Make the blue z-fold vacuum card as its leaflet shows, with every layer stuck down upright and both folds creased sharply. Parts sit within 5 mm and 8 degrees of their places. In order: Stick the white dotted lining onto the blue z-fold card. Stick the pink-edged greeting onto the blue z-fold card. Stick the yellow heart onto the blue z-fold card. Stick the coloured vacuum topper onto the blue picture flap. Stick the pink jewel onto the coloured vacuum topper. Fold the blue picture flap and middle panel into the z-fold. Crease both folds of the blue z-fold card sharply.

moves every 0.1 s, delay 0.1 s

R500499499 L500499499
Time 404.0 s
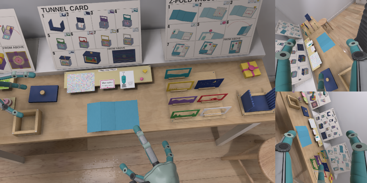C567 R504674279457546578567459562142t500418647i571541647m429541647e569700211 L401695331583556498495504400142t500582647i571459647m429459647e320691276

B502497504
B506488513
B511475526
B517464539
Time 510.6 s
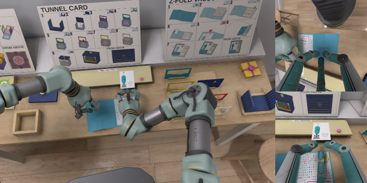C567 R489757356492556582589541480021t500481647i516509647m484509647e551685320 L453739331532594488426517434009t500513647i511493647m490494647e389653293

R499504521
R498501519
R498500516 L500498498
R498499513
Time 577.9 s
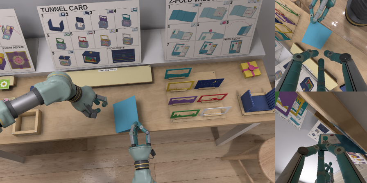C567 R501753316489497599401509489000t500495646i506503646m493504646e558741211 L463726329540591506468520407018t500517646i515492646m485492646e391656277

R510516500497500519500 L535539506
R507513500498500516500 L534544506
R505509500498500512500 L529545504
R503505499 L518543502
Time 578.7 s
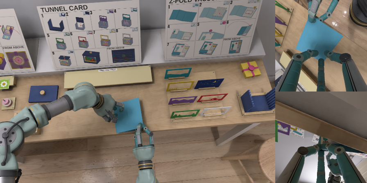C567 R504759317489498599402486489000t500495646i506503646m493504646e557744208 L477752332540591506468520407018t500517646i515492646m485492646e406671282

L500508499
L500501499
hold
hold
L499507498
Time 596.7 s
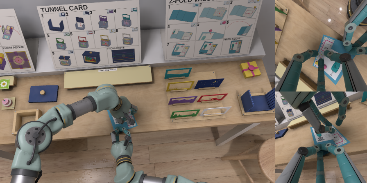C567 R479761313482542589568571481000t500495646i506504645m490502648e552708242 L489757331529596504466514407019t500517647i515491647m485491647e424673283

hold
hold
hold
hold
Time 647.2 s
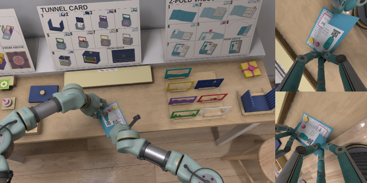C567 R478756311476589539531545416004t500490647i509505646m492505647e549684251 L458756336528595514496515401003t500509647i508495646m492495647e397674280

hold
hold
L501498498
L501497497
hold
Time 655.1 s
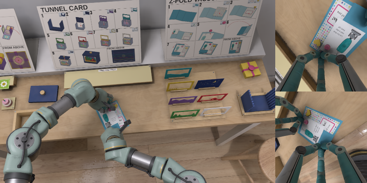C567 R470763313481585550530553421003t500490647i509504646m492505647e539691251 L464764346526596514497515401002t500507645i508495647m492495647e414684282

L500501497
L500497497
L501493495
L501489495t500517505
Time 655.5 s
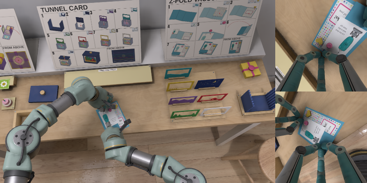C567 R470764313481585549530553421003t500490647i509504646m492505647e539690251 L464763346525596513496514401009t500518651i508495647m492496647e413682282

L501485495t500511502
R501496499 L500480497t500504500
R502492500 L500476498t500492498
R502488501 L500479498t500484495
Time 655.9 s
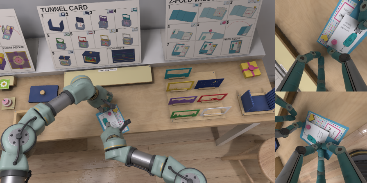C567 R470763313481585549530553421003t500490647i509504646m492505647e540690252 L464757346525596513496514401014t500527653i508495647m492496647e411678282

R502486502 Lt500484494
R502485502 L501493498t500489495
R502486502
R502489501 Lt500498499
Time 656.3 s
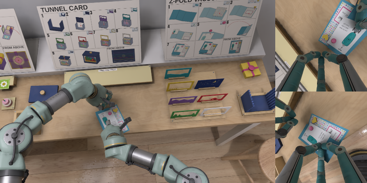C567 R471759314481585549530553421003t500490647i509504646m492505647e540687252 L464754346525596513496514401004t500511647i508495647m492496647e411676282

hold
Lt500499500
hold
hold
R503494499
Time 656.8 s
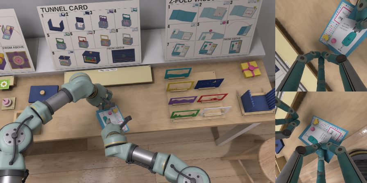C567 R471757315481585549530553421003t500490647i509504646m492505647e541686252 L464754346525596513496514401003t500509647i508495647m492496647e411676282

R505490500
R507486502
R508486502
R508486502
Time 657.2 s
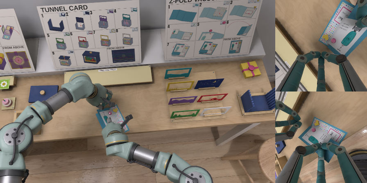C567 R473754315481585549530553421003t500490647i509504646m492505647e542683252 L464754346525596513496514401003t500509647i508495647m492496647e411676282

R508487502
R505490501
hold
hold
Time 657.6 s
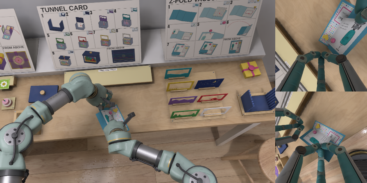C567 R474751316481585549530553421003t500490647i509504646m492505647e544681252 L464754346525596513496514401003t500509647i508495647m492496647e411676282

hold
R501499498
R501499497 L500498496 B501500500
R501499495 L500498495 B503500500
R500499494 L500498493 B504501500
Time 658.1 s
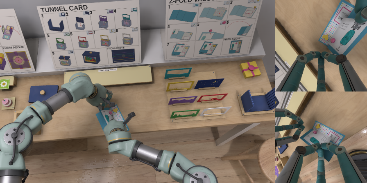C567 R474751316481585549530553421003t500490647i509504646m492505647e544681253 L464754346525596513496514401003t500509647i508495647m492496647e410676283

R500499492 L500499492 B506501500
R499499489 L499499489 B508501500
R499498487 L498498487 B510501500
R499499485 L498498485 B511501500
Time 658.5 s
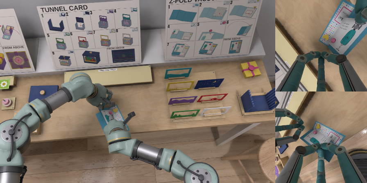C567 R474751317481585549530553421003t500490647i509504646m492505647e545681255 L464754346525596513496514401003t500509647i508495647m492496647e409675285

R499499484 L498498483 B513502500
R498499482 L498498481e491492499 B514502500
R497499481 L498499480e491494499 B514502499
R497498480 L498499480e490495498 B515502499
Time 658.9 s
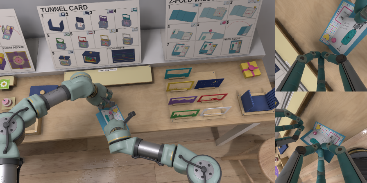C567 R474751317481585549530553421003t500490647i509504646m492505647e548681261 L464754347525596513496514401003t500509647i508495647m492496647e404672291

R498498478 L498498478e490495498 B516502500
R498498478 L498498478 B516502500
R498499478 L497498478 B516502500
R498499478 L497498478 B516502500
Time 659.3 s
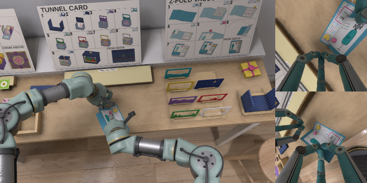C567 R475751317481585550530553421003t500490647i509504646m492505647e550680266 L464754347525596513496514401003t500509647i508495647m492496647e401670295

R498499479 L497498478 B516502500
R498499479 L498499479 B515502500
R498499480 L498499480 B514502500
R498498481 L498498481 B514501500
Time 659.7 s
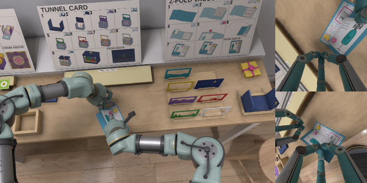C567 R475751317481585549530553421003t500490647i509504646m492505647e552680274 L464754346525596513496514401003t500509647i508495647m492496647e397667302

R498498483 L499498482 B513501499
R499498484 L499498484 B511501499
R499499486 L499499486 B509502500
R499498487 L498498487 B508501500
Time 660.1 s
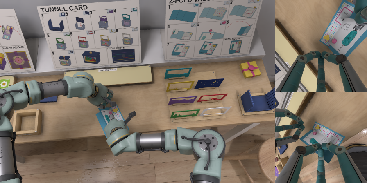C567 R475751317481585549530553420003t500490647i509504646m492505647e553680279 L464754346525596513496514401003t500509647i508495647m492496647e395666306

R498498490 L499498490 B506501500
R500499492 L500498492 B504501500
hold
hold
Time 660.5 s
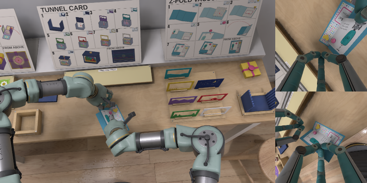C567 R475751317481585549530553421003t500490647i509504646m492505647e553680281 L464754346525596512496514401003t500509647i508495647m492496647e394666307

hold
hold
hold
R502499499495503501500 L500497491501500499500
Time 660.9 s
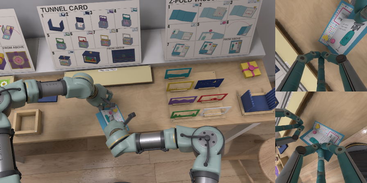C567 R475751316481585549530553421003t500490647i509504646m492505647e553680281 L464754345525596513496514401003t500509647i508495647m492496647e394666307

R503499498489505502500 L499494482501500497500
R504498497484508502500 L498492474502499496500
R505499496481509503500 L497492470502499495500
R505499496479510503500 L495497474
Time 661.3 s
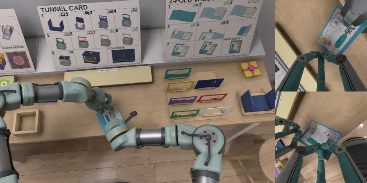C567 R476751315483591537522540411003t500490647i509504646m492505647e552677281 L464752339529595515497516401003t500509647i508495647m492496647e389665305

R506500497479511503500 L493502481501500498500
R506499497478511503500 L492506488
R506500497478511503500 L492509492
R506500497479510503500 L492511494
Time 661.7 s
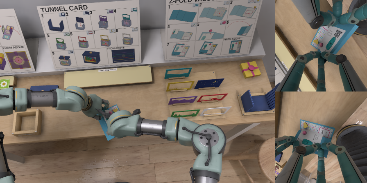C567 R477752314483597518511520403003t500490647i509504646m492505647e552676282 L461754334530594515498517401003t500509647i508495647m492496647e385666303

R505500496479510503500 L493512494
R505500496481509503500 L494513495
R504499497485508503500 L495514495
R503499498491505502500 L496513496
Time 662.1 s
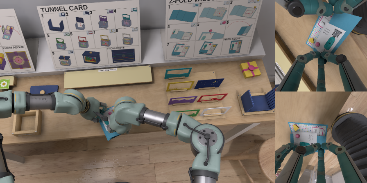C567 R479752313480598495498494400003t500490647i509504646m492505647e551677282 L458759333530594515497517401003t500509647i508495647m492496647e383669302

R501501498 L497512497
R499509499 L498510498
R496518500 L499508498
R495524501
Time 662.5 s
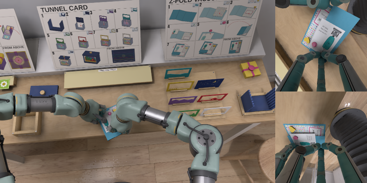C567 R479755313479597492496491401003t500490647i509504646m492505647e550680282 L457763332530594515497517401003t500509647i508495647m492496647e383672302

R495524501
R498517501500500500500
R499508499
hold
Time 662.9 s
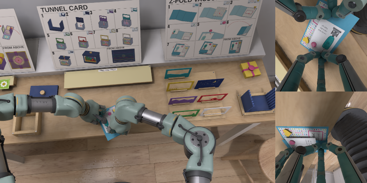C567 R477762313479597491496490401003t500490647i509504646m492505647e547684282 L457764332530594515497517401003t500509647i508495647m492496647e383672302

hold
hold
R500503499 L501502498
R500507498 L501505498
R500510498 L500507498t500501500
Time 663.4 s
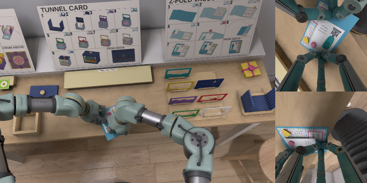C567 R477763313479597491496490401003t500490647i509504646m492505647e547686281 L457764332530594515497517401002t500509646i508495647m492496647e383673302

R501510498 L500508498m500499500
R501509499 Lt500502501
R501511499 L500508499m499500500
R501513498t500499501 Lt500503502
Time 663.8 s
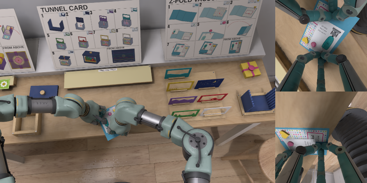C567 R477764313479597492496491400002t500492645i507505646m492505647e546687281 L457764332531594516498517402001t500507645i508495647m493494646e383673302

R501515498m501499499 Lt500504503
R501518497t500501499i497497498m506496496 Lt500505503m498502501
R501519497t500505498i492493495m512493493
R501519496t500508496i487490492m517490489 Lt500507504
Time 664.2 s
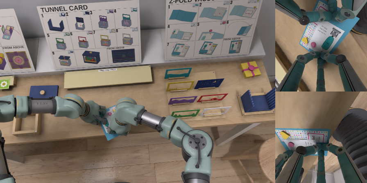C567 R477765314478597493496492400000t500495643i505506644m492505646e546688281 L458765332531594516497517402001t500506645i508495647m493494646e383673302

Rt500512494i482487487m523486483 Lt500507504m497502501
Rt500515491i478484482m527484478 L500507499t500508504m497503501
hold
Lt500509505m497503502
Rt500516491i478484482m527484478 Lt500509505
Rt500516490i477483480m528483477 Lt500510505m496503502
Rt500517490i476483480m529483476
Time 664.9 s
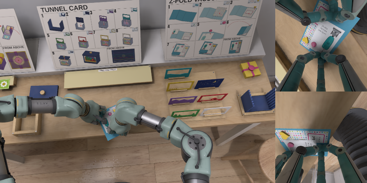C567 R477766314478597492496491400000t500497642i504506643m493504645e546689281 L458764332531594516497518402001t500507646i508495647m493495647e383673302

Rm528483476 Lt500511504
R502517496
Rt500516490i477483480m528483477
Ri477483481 Lt500511505m495501501
Ri478483481 Lm495501501
Rt500515491m527484478 Lt500511505
Ri478483482 Lt500512505m495501501
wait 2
R502512497 Lt500513506
R501507497
R501502498m526484479 Lt500514506m496500502
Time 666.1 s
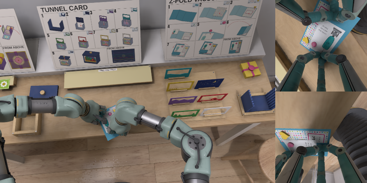C567 R477766314478597492496491400000t500497642i503506643m493504645e546689281 L458764332531594516497518402002t500508646i508495647m491496646e383673302

R501497499
R500490501t500514491i479484482m526485479
R499484502t500514491i480485483m525486480 L499507497t500514506
R498479503t500513492i482486485m523487482 L499504497m497499502
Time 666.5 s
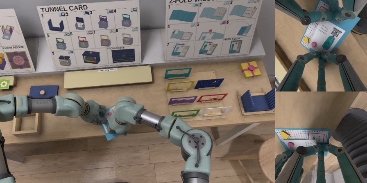C567 R477763314479597491496490401000t500496643i504505644m493503645e545687281 L458764332531594516497517402002t500508646i508495647m491497646e383673302

R498480503t500511493i483487487m521488484 L499500497t500515506
R499485502t500511494i485488488m520489486 L500496497t500514505m497498502
Rt500510494i485489489m519490486 L501492497m498498501
Rt500510495i486489490m518490488 L501490497m501499499
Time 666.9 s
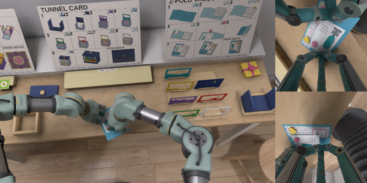C567 R476758316479597491496490401000t500495644i504505644m493503646e545683282 L458763332530594515497517401010t500516650i508495647m488495648e382672302

Rt500509495i487490491m517491488 L502489498t500505502m503500499
Rt500504499i493494496m511495494 L502490498t500495499
Rt500495503i504501503m498502501 Lt500489496m502500499
Lt500489496
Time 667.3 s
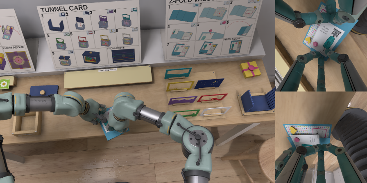C567 R476758315479597491496490401000t500493645i505505645m492504646e546683282 L458760332530594515497517401008t500517650i508495647m491495647e382670302

Lt500493497
L500499499
Ri501500500 Lt500499499
L500498499t500508499i507496500m493496500
Rt500501500i500499500m501500500 Lt500516500i514492500m486492500
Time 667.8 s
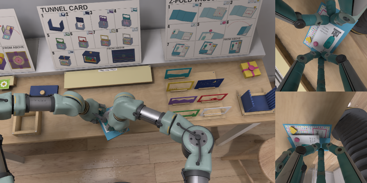C567 R476758315479597491496490401004t500490647i508506647m491505647e546683282 L458760332530594515497517401003t500510647i508495647m492495646e382670302

Lt500524500i521488500m479488500
Lt500526500i524486500m476486500
hold
Li511494500m489494500
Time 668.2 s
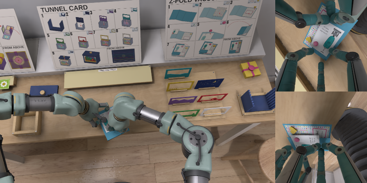C567 R476758315479597491496490401003t500491647i508505647m492505647e546683282 L458760332530594515497517401060t500539647i533481647m467481647e382670302

hold
hold
L498493498
L493485497
L487474496500499500500
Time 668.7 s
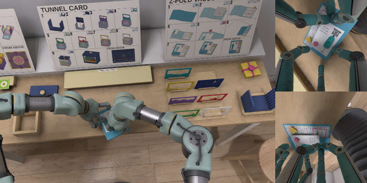C567 R476758315479597491496490401003t500491647i508505647m492505647e546683282 L457759332530594515497517401069t500543647i537479647m463479646e381669301

L482465494501497500500
R501503496 L477460490501493499500
R502510492 L473459484502488498500
R503516490 L470460479502484497500
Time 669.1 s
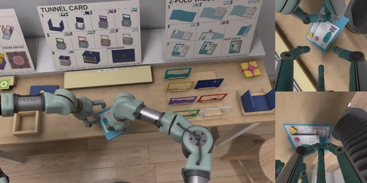C567 R476759315479597491496490401003t500491647i508505647m492505647e546684282 L451748330530594518502518402069t500543647i537479647m463479646e371663295

R503517492 L469461477502481497500
R502514496 L470461477502480497500
R501512498 L471463477502480497500
R501509498 L475467479502483498500
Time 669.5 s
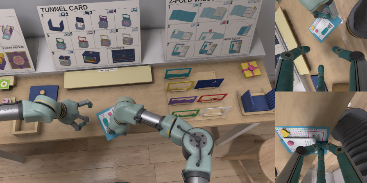C567 R477764313479597491496490401002t500491647i508505647m492505647e546687281 L441736324529592526521520404069t500543647i537479647m463479646e361660285

Rt500499500i501500500 L480474483502486498500
R503507500500502499500t500498501 L487483490501491499500
R505507504499505499500i502500501 L494491495
R508507508499507500500t500497502 L498496498500498500500
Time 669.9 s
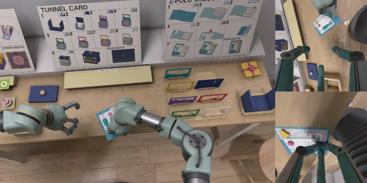C567 R477764313479597492495491401001t500492646i507505646m492505647e546688281 L433727319527591533539521410069t500543647i537479647m463479646e353659276

R511506511500508500500i503498501
R513506513500509500500t500494503i504497502
R513506514500510499500t500493503
R512506513500510499500t500492503i505496502
